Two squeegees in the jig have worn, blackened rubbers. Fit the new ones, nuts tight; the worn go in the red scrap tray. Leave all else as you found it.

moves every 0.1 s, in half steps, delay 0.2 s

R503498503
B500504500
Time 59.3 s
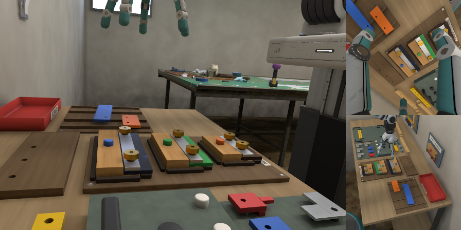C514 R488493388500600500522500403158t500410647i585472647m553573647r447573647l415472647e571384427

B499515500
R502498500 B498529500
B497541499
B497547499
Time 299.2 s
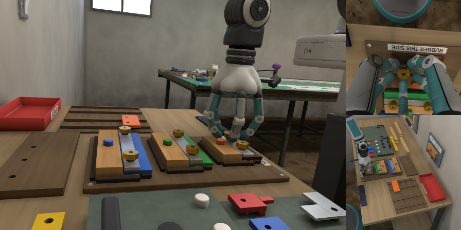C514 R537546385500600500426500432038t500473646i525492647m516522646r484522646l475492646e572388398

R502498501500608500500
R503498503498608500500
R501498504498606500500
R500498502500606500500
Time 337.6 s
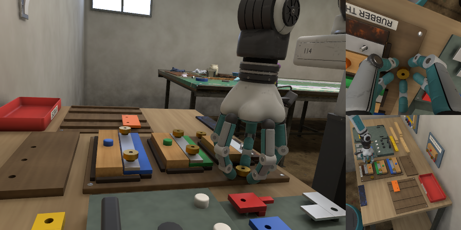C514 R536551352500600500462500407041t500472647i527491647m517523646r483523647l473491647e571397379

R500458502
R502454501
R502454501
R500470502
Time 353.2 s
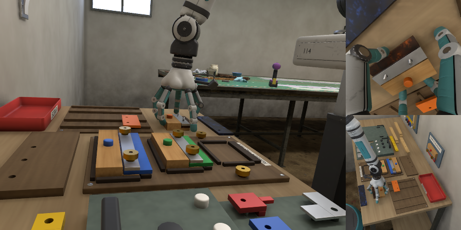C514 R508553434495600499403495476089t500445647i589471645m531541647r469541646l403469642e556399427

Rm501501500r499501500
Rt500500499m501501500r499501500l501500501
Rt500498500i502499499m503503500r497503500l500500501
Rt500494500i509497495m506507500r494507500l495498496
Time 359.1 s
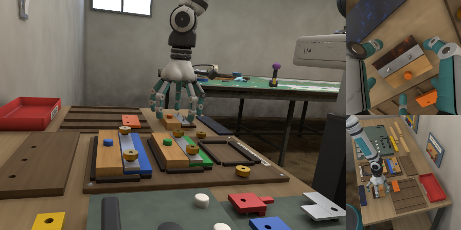C514 R508549434500600500403500476125t500429646i567478647m541557647r458557646l433478647e557398427

R502512501
hold
R502498500
R502498500t500502500i499501500m500499500r502498500l501501500
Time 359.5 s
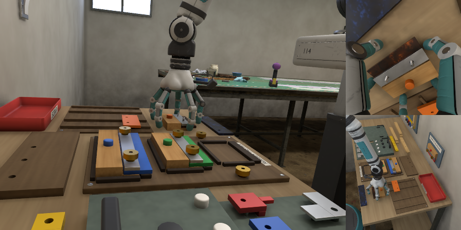C514 R508554435500600500403500476125t500429646i567478647m541557647r458557646l433478647e555401427

Rt500505500i496502500m498497500r504495500l504502500
Rm496494500
Rt500504500i496501500m498497500r504495500l504501500
Ri496501500m498497500r503496500l505501500
Ri496501500m498497500
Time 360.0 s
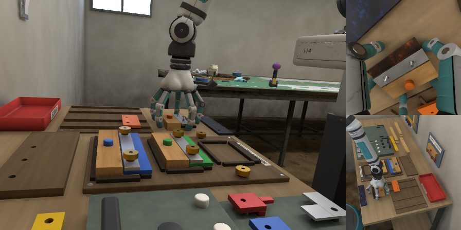C514 R508554434500600500403500476115t500434646i563480647m538553647r462552646l437480647e555401427

Rt500502500i501500500l504501500
Rt500503500i501500500l499500500
Rt500500501i498500500r502498500l502501500
Rt500503500i492502500m496495500r505493500l507502500
Rt500507500i486504499m493490499r508489499l513504499
Rt500509499i484505499m491488499r508488499l516505499
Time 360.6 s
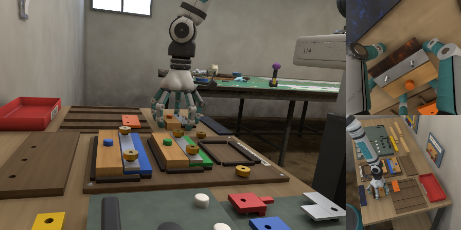C514 R508554434500600500403500476108t500437647i563480647m537550647r464549646l439480647e555401427

Rt500499500i496501500m502503500r496505500l502500500
R502494500t500496500m505506500
R502492500i496501500m506507500r494508500l502501500
R500490502i495501500m503504500r497504500
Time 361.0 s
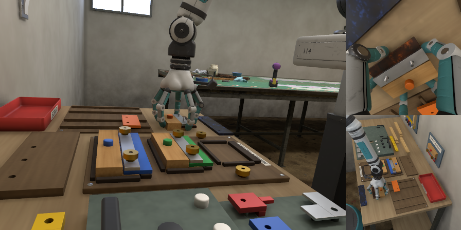C514 R508554434500600500403500476098t500442646i561480646m532546647r467546646l440480647e555401427

R502488501i494501500m501501500r499500500l504501500
R502484501m499499500r501499500l505501500
R502482500i493501500
R502480500i493501500l506501500
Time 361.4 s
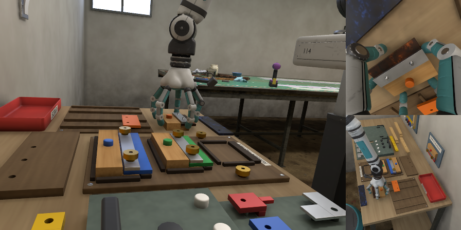C514 R508552435500600500403500476108t500439646i561481646m537550647r463551646l439481647e557399427

R502478500i492501500l507501500
R502476501
R500474502i492501500l508500500
Ri491501500
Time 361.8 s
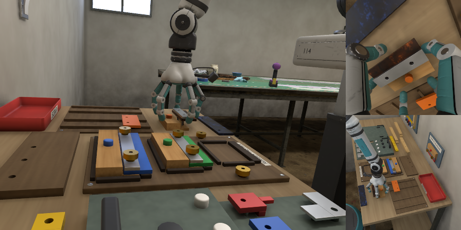C514 R509548434500600500403500476107t500439646i560481647m536550647r464550646l439481647e560396426

R502494500l509500500
hold
Ri490501500l510501500
R505498503
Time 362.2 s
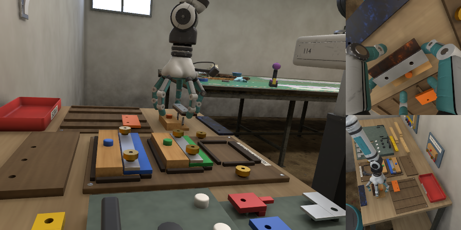C514 R508545434500600500403500476107t500439646i560481647m536550647r464550646l439480647e561395426

R518498506l511501500
R535498508i490501500
R550498511i489501500l512502500
R557498513
R559498515i488501499
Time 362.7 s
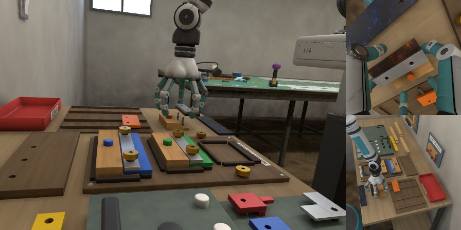C514 R513545436500600500403500476107t500439646i560481647m536550647r464550646l440481647e563393427

R559498515l512502499
R555502514l513501499
R548508511i487501499l513501499
R532518507l513501499
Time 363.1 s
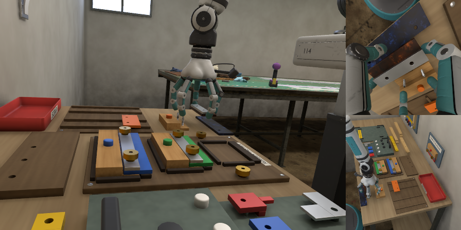C514 R526545438500600500403500476107t500439646i560481647m536550647r464550646l440481647e568390429

R517524502
R504522501i486501499l514501499
R502516501
R500512502
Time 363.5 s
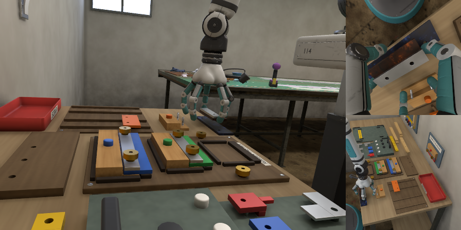C514 R531550440500600500403500476107t500439646i560481646m536550647r464550646l440481647e566392431

R502510500t500498500i487500499m501502500r499501500l513500499
R502506500t500494500i491499500m503504500r497504500l509499500
Rt500491500i495497501m505507500r495507500l504498501
Rt500489500i500496501m507509500r493509500l499497501
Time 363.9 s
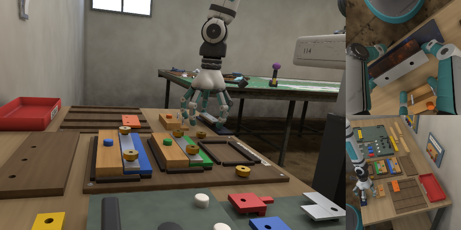C514 R531552440500600500403500476108t500438646i560481646m536550647r464550646l440481646e563394431

Rt500492500i503496501l497496501
Ri505497501l496497501
Ri506499500l495497500
Ri506499500r499501500l494498500
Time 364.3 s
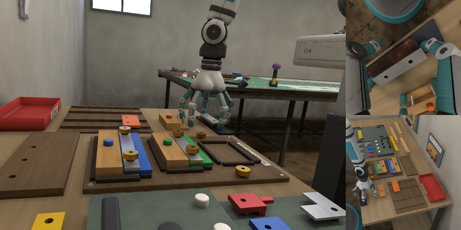C514 R531553440500600500403500476129t500427647i562477647m542558647r458559647l438478647e563394431

Ri506500499l493499499
Ri504501499l495501499
Rl496501499
hold
